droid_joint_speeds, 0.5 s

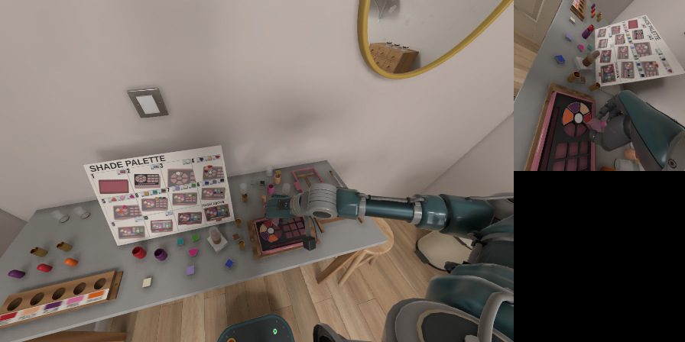R joints 62 74 -89 132 54 -38 -1, 401 -149 78, 20 -8 -98, 44 90 1, 11, tips 15 28 124, 15 65 126, 7 44 71, -10 41 63, -22 39 57. Torso joints 706. Base. Camera 130 -22 629, 68 -15 -72, -22 -98 0

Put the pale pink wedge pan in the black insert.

[-0.20, 0.04, -0.04, 0.04, -0.39, 0.09, 0.26, 1.00, 0.000, 0.000, 0.000, 0.000, 0.000, 0.000, 0.000, 0.000, 0.000, 0.000, 0.000, 0.000, 0.000, 0.000, 0.000, 0.000, 0.000, 0.000, 0.000]
